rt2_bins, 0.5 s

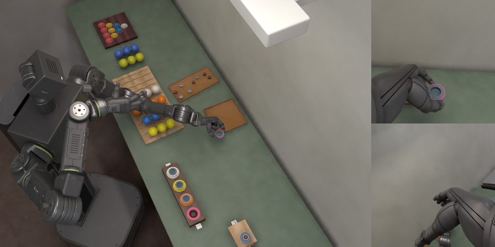R 346 112 585, 2 96 -28, 100 -3 -4, 81, tips 13 -10 103, 18 89 104, 3 90 105, -11 90 102, -24 88 86. L 605 329 83, 63 -31 -71, -46 -89 -2, 23, tips 12 -15 104, 12 -63 105, 5 -36 58, -8 -34 52, -18 -34 47. Base. Camera 844 -605 1729, -21 48 -85, 94 34 -3

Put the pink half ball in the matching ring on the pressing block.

0 128 128 128 128 128 128 0 128 128 128 128 128 128 128 128 128 128 128 128 128 128 128 130 35 127 129 128 68 231 128 128 128 128 128 128 128 128 128 128 128 128 128 128 128 128 128 128
